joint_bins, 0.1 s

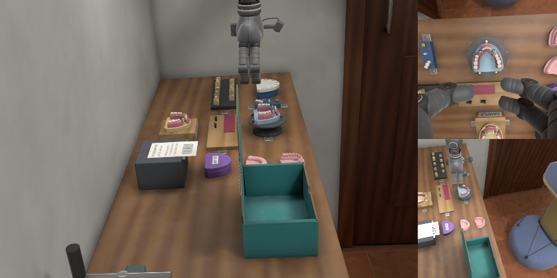R joints 123 51 -121 118 -77 15 81, 666 -329 157, 0 0 -100, 31 95 0, 35, tips 0 -29 159, 15 28 160, -15 28 160. Torso joints 629. Base. Camera 960 955 634, -11 -89 -44, -98 16 -8

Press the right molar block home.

127 131 125 131 130 125 135 43 128 128 128 128 128 128 128 128 128 128 128 128 128
